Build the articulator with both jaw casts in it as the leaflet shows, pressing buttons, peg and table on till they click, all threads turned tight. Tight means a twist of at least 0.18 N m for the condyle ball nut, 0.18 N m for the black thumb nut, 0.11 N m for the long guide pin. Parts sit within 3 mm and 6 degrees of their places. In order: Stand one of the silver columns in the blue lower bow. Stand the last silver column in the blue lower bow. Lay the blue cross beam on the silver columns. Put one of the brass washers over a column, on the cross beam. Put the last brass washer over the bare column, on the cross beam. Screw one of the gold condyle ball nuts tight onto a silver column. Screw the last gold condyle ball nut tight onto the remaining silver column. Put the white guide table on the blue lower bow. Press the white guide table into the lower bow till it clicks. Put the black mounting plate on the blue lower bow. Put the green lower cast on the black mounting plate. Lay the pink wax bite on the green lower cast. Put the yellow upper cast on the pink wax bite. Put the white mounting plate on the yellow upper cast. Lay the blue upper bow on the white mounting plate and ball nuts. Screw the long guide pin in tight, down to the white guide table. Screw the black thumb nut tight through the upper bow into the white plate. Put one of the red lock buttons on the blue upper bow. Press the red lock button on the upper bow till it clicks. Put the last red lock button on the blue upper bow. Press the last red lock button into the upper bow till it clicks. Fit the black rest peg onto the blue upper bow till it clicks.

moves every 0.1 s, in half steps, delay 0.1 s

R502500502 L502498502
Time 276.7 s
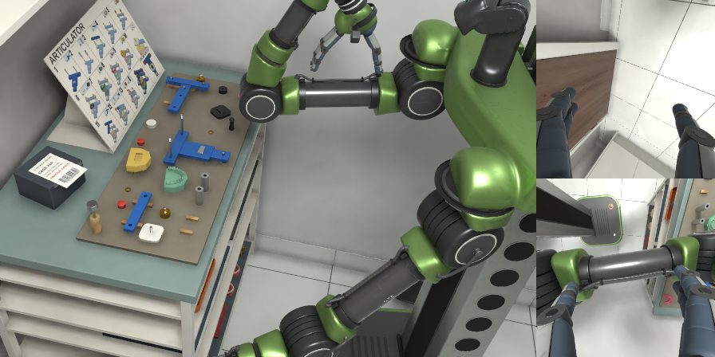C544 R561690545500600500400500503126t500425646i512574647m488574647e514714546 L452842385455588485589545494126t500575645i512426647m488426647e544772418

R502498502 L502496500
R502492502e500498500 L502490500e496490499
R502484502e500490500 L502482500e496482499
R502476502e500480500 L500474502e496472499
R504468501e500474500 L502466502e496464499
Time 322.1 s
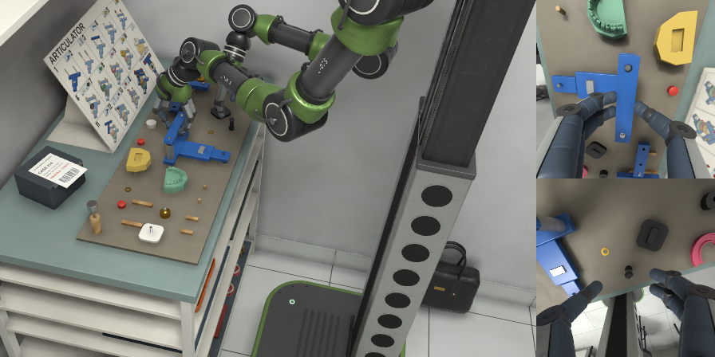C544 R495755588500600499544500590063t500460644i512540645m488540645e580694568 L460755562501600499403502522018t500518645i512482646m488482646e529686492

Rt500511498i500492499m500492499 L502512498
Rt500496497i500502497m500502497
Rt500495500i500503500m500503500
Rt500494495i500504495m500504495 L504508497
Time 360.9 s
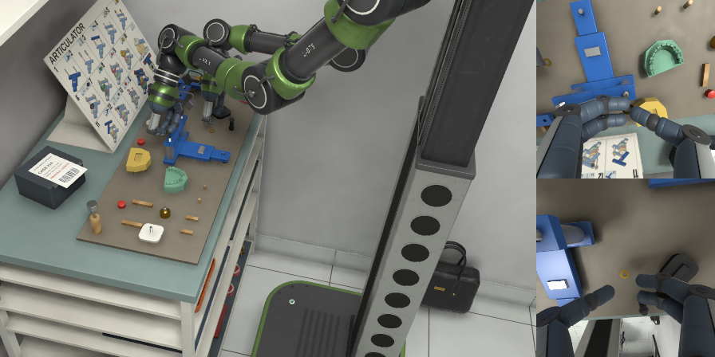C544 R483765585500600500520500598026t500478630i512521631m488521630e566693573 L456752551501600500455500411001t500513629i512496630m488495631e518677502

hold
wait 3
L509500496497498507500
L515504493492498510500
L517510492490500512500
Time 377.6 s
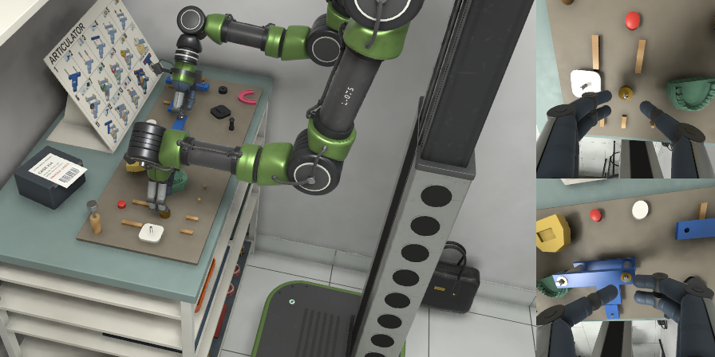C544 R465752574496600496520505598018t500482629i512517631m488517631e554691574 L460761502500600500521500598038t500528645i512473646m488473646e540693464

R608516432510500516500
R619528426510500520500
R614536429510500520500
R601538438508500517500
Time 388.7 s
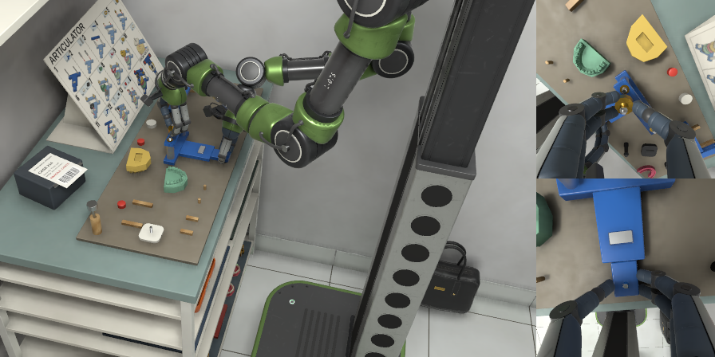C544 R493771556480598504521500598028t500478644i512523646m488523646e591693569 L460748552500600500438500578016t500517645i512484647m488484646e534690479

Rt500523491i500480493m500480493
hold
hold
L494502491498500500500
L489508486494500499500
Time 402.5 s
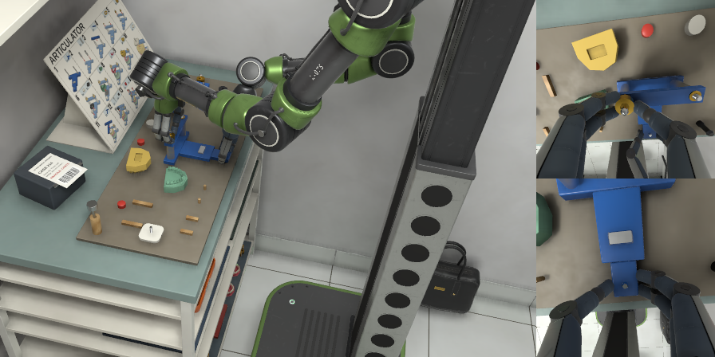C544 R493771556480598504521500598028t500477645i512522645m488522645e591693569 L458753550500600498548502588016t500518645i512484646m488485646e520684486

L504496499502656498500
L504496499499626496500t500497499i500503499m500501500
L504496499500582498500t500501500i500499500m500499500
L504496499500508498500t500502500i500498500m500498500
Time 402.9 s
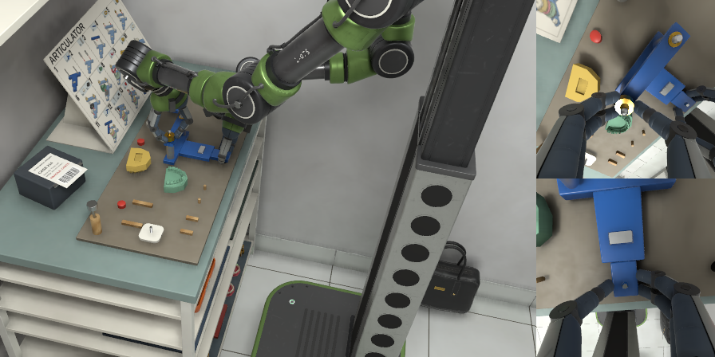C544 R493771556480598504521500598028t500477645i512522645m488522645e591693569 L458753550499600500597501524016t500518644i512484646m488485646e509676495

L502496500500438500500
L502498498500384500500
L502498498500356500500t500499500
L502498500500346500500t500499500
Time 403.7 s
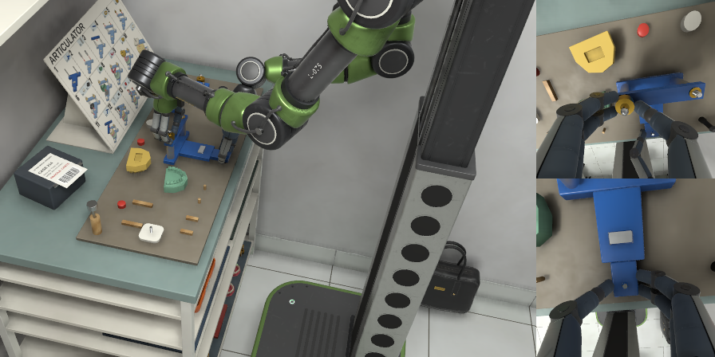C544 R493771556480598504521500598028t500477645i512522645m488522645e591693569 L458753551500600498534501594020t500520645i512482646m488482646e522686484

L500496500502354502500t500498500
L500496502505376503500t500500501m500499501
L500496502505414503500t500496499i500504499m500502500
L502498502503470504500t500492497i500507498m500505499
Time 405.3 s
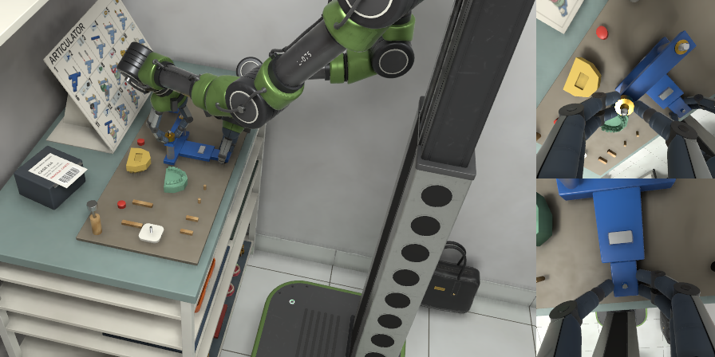C544 R493771556480598504521500598028t500477645i512522645m488522645e591693569 L459753550499600500594501534017t500518644i512485646m488483646e510677494

L502498500500478498500
L500498500500414500500
L500498500500370500500
L502498500500352500500
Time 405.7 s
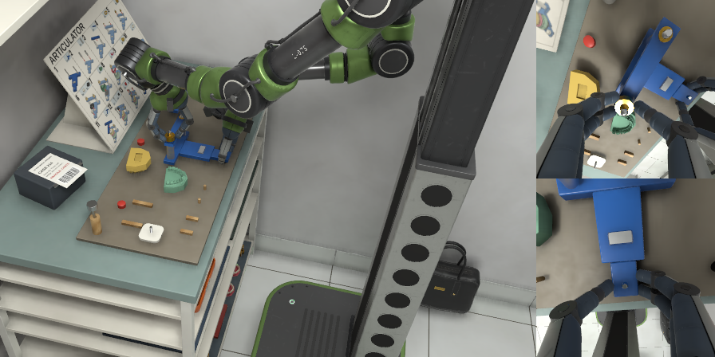C544 R493771556480598504521500598028t500477645i512522645m488522645e591693569 L458752551500600500596500527020t500519644i512483646m488481646e509676495

L502498500502346500500
L502498500502344500500
L502498500502342500500
L502496500502344502500
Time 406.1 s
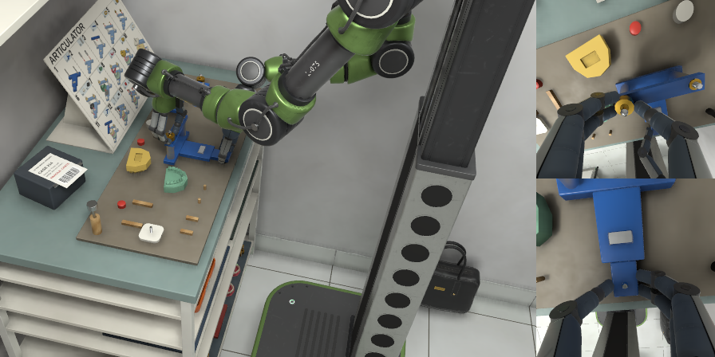C544 R493771556480598504521500598028t500477645i512522645m488522645e591693569 L458753550500600498546501589020t500520644i512483646m488482646e520684486

L500496500502350502500
L500496502503358504500t500502501i500499501m500501501
L498498502505392503500t500499500i500501500m500501500
L501498504505430503500t500495499i500504499m500504499
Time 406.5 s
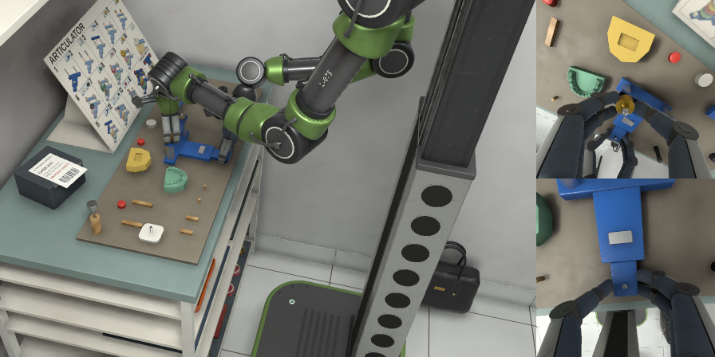C544 R493771556480598504521500598028t500477645i512522645m488522645e591693569 L458752550502600498465502594020t500520645i512483646m488482646e530689480

L500498502t500490496i500508497m500507497
Lt500491497i500508497
Li500509497m500508498
hold
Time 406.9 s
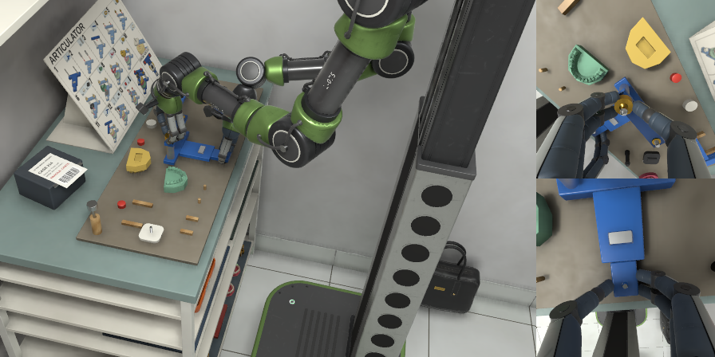C544 R493771556480598504521500598028t500477645i512522645m488522645e591693569 L458752551500600501439500579016t500517644i512483646m488483646e533690479

hold
L504498501498540500500
L504498501498582500500
L504498501500620500500
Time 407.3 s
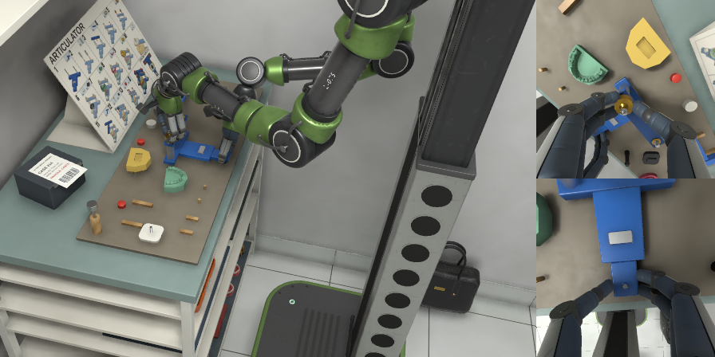C544 R493771556480598504521500598028t500477645i512522645m488522645e591693569 L458752550500600500441500581016t500517644i512484646m488484646e533690479

L504498501502642500500t500495499i500506499m500504499
L504498501502652500500t500496499i500505499m500503499
L504498501504656499500
L504498501504656497500m500502499
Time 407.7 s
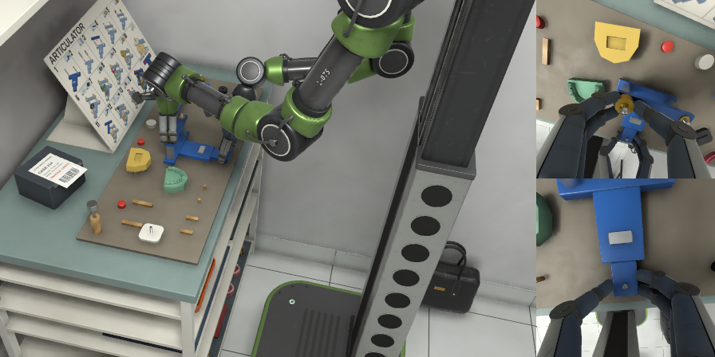C544 R493771556480598504521500598028t500477645i512522645m488522645e591693569 L458752550500600498507502600016t500518644i512484646m488485646e526688482

L504496501504656497500t500495498i500506498m500503499
L504496501502658498500t500494498i500507497m500504498
L504496499502656498500
L504496499500626498500t500497499i500503499m500502499
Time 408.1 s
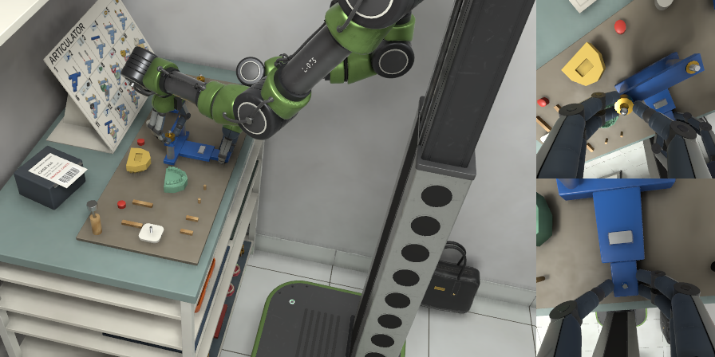C544 R493771556480598504521500598028t500477645i512522645m488522645e591693569 L459753550499600499580501560016t500517644i512484646m488485646e514680490

L504496501500582498500t500501500i500499500m500500501
L504496501500508500500t500502500i500498500m500498500
L502496502500438500500
L500498500498384502500t500502500
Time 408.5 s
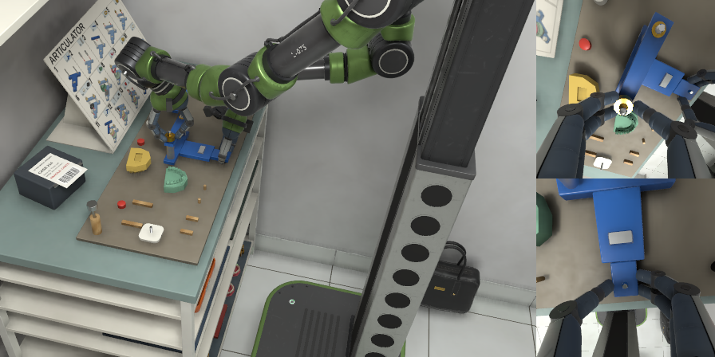C544 R493771556480598504521500598028t500477645i512522645m488522645e591693569 L459752550500600500599500512019t500518644i512482647m488482647e508674497

L500498500498356502500t500499500
L502498500500346500500t500499500
L502498500502342500500m500502500
L500496500502342502500
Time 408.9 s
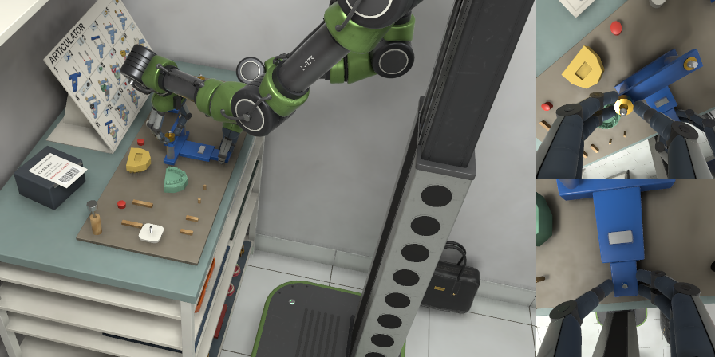C544 R493771556480598504521500598028t500477645i512522645m488522645e591693569 L459752551499600498570502572020t500519644i512482646m488481646e516682489

L500498498502342502500
L500496500503346504500
L500496500503354504500
L498496502505376503500t500501501
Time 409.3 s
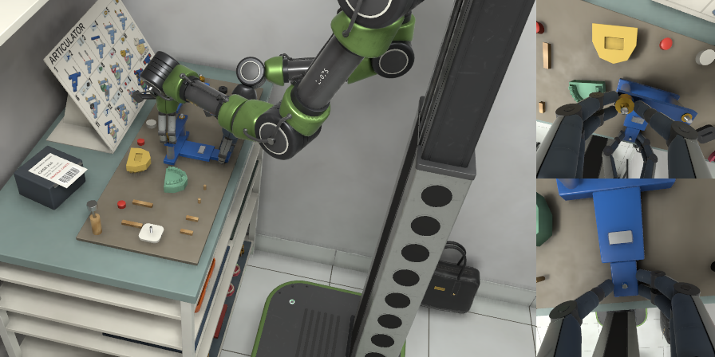C544 R493771556480598504521500598028t500477645i512522645m488522645e591693569 L458752550501600497491503600020t500519644i512481646m488482646e528688481

L498496502505416503500t500497499i500503499m500503499
Rt500524491i500481493 L500498500503472504500t500492497i500506498m500506498
L502498500500536502500i500506498
L504498499500588500500t500494498m500506498
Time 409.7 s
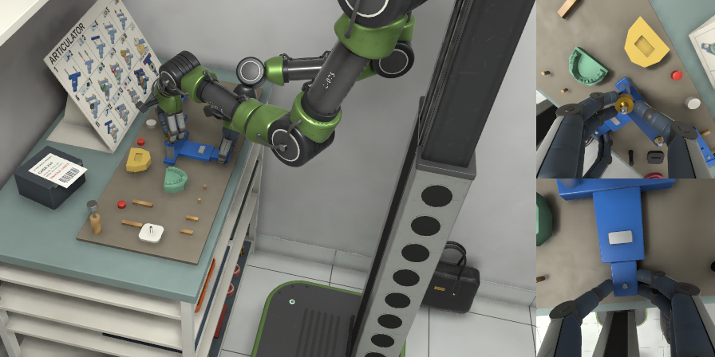C544 R493771556480598504521500598028t500477645i512522645m488522645e591693569 L458752551501600499442501581018t500518644i512483646m488483646e533690480

L504498499500624500500t500496499i500504499m500504499
L504498499502644500500t500494499i500504499m500505499
L504498499504654499500t500493498i500505499
L504498499504658499500t500491497m500506498
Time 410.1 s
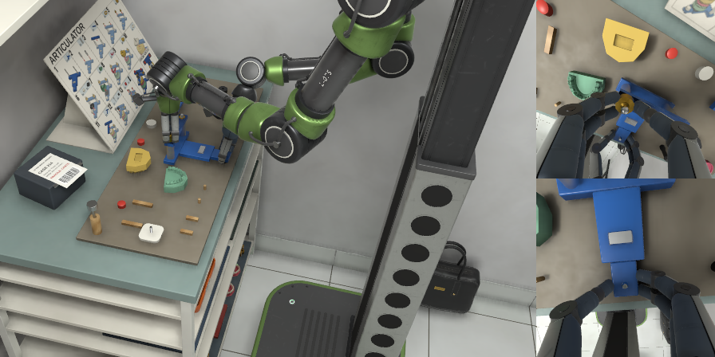C544 R493771556480598504521500598028t500477645i512522645m488522645e591693569 L458752550500600498493502600017t500519644i512484646m488484646e528688481

L504498501504660497500
L504498499502660498500i500506498m500507498
L502498500501660496500
L504496499501650496500t500494499i500504499m500505499
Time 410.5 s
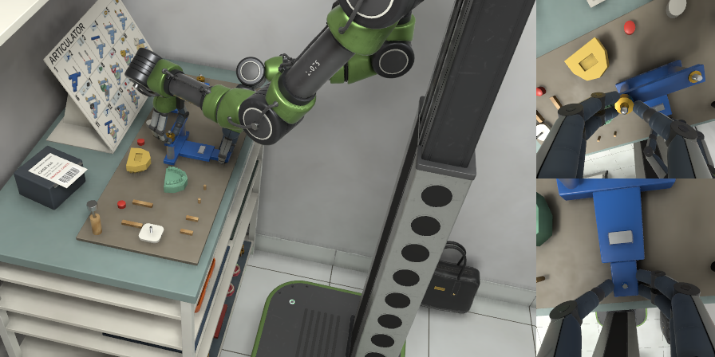C544 R493771556480598504521500598028t500477645i512522645m488522645e591693569 L459752550498600499571502571016t500518644i512484646m488484646e516682488

L504496499501610496500t500498500i500501500m500501500
L504496499499556496500t500501500i500499500m500499500
L504498501500480498500i500499500m500499500
L502498502500416500500
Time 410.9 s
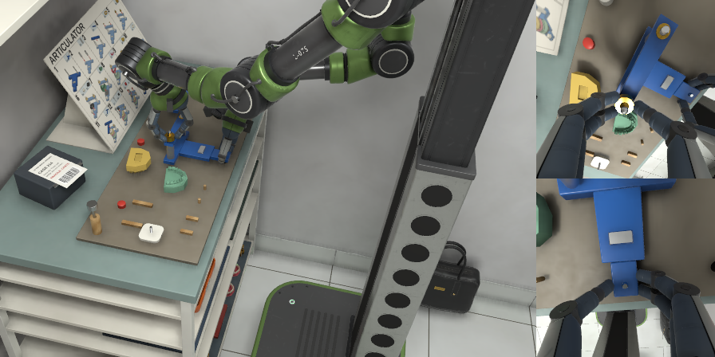C544 R493771556480598504521500598028t500477645i512522645m488522645e591693569 L459752550499600501599501513018t500519645i512483646m488483646e508675496

L502498500500372500500
L504498499500352500500
L504496499502346500500
L502498500502344500500
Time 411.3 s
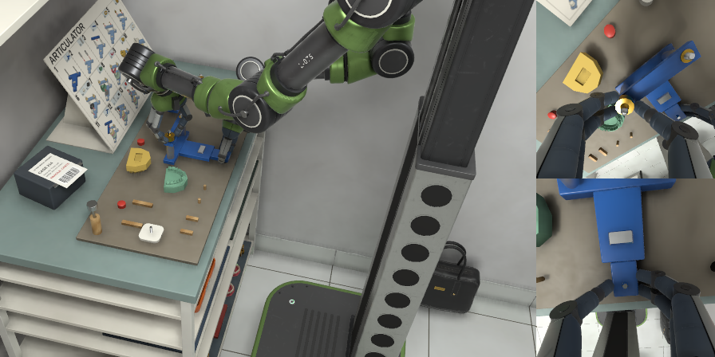C544 R493771556480598504521500598028t500477645i512522645m488522645e591693569 L458752551498600499578502563020t500520644i512483646m488482646e514681490

L502498500504344499500
L502498500504344499500
L502498500504350501500
L500496500502358502500t500502501i500501500m500502500
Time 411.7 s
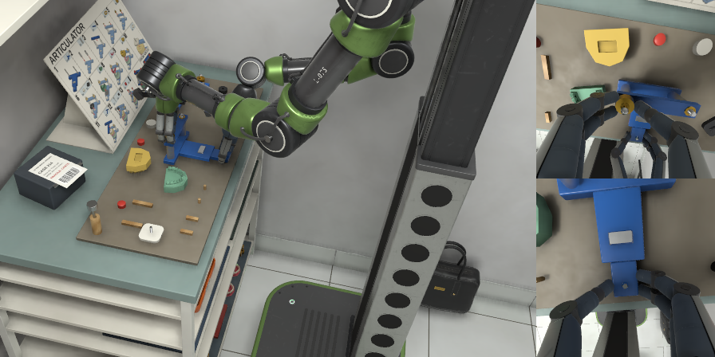C544 R493771556480598504521500598028t500477645i512522645m488522645e591693569 L458752550500600498504502600020t500520645i512483646m488482646e526688482

L500496502503392504500t500499500
L500496502503434504500t500495499i500504499m500505499
L502498502502498502500t500490497i500507498m500507498
L502498502502558500500t500493498i500506498m500506498
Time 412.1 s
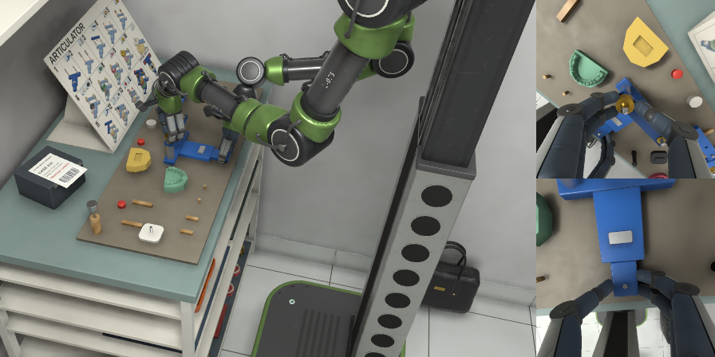C544 R493771556480598504521500598028t500477645i512522645m488522645e591693569 L458752550500600499443501582019t500520645i512483646m488484646e533690480

L504498499500606500500t500493498i500507498m500506498
L504498499500636500500t500495499i500506499m500504499
L502498502502650500500
L502498502504656499500t500494498
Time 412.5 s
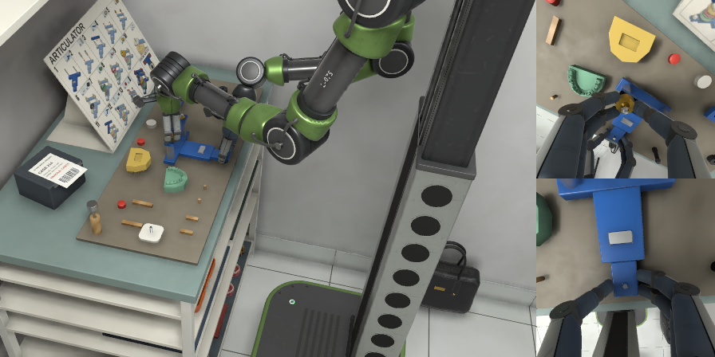C544 R493771556480598504521500598028t500477645i512522645m488522645e591693569 L458752550500600498481502598016t500518645i512484646m488486646e529689481

L502498502504658499500
L502498502504658497500t500493498i500506498
L504498499502658498500t500493497i500507497m500505498
L504496499502656498500t500492497i500508497m500506498
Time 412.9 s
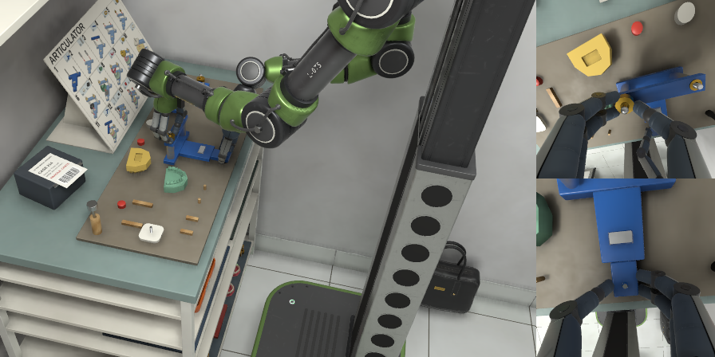C544 R493771556480598504521500598028t500477645i512522645m488522645e591693569 L459752550499600499562502579016t500518645i512484647m488486646e518683487

L504496499502634498500t500496499i500504499m500503499
L504496499499592496500t500500501i500500501m500500501
L504496499500524498500t500502500i500498500m500498500
L504498499498450500500t500503500i500498500m500498500
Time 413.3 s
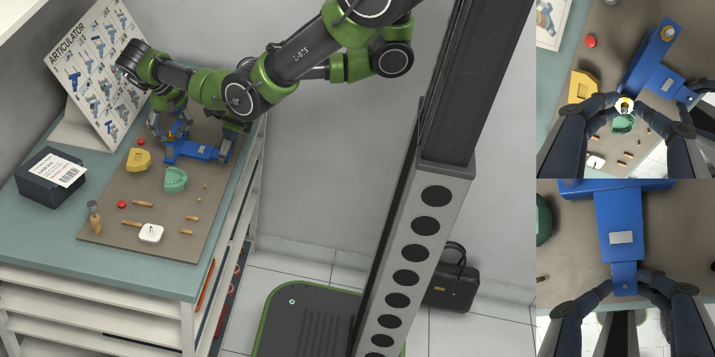C544 R493771556480598504521500598028t500477645i512522645m488522645e591693569 L459752550499600501599501516017t500518645i512483647m488485646e508675496

L502500500498394500500
L502498500500362500500t500501500
L502498500502348500500t500499500
L502498500502344500500
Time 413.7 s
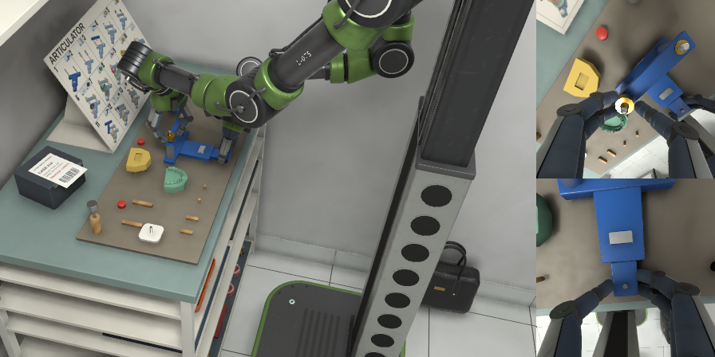C544 R493771556480598504521500598028t500477645i512522645m488522645e591693569 L458752551499600499585501552021t500521645i512481647m488482647e512679492

L502498500502342500500
L500498500502342502500i500498500m500498500
L500496500502346502500
L500496500502352502500
